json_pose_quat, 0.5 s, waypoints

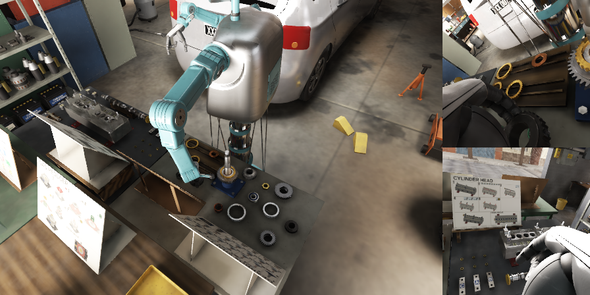R 400 -70 418, -32 38 -87, 77 64 0, 54, tips 15 0 124, 15 94 125, 6 44 74. L 38 446 99, 0 -1 -100, -57 82 -1, 60, tips 15 -10 125, 23 -84 125, 7 -85 125. Base. Camera -415 1035 1105, 32 -60 -74, -90 -42 -4
{"right": {"position": [0.400, -0.070, 0.418], "rotation": [0.233, -0.409, -0.876, -0.107], "gripper": 0.054, "thumb": [0.015, 0.000, 0.124], "index": [0.015, 0.094, 0.125], "middle": [0.006, 0.044, 0.074]}, "left": {"position": [0.038, 0.446, 0.099], "rotation": [0.000, -0.300, 0.954, -0.005], "gripper": 0.060, "thumb": [0.015, -0.010, 0.125], "index": [0.023, -0.084, 0.125], "middle": [0.007, -0.085, 0.125]}, "base": [0.000, 0.000, 0.000]}

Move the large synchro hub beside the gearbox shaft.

{"right": {"rotation": [0.234, -0.409, -0.875, -0.107], "gripper": 0.053, "index": [0.015, 0.093, 0.125], "middle": [0.006, 0.043, 0.074]}, "left": {"position": [-0.017, 0.443, 0.065], "rotation": [0.001, -0.448, 0.894, 0.003], "gripper": 0.045, "thumb": [0.018, -0.052, 0.113], "index": [0.021, -0.061, 0.121], "middle": [0.007, -0.063, 0.120]}}
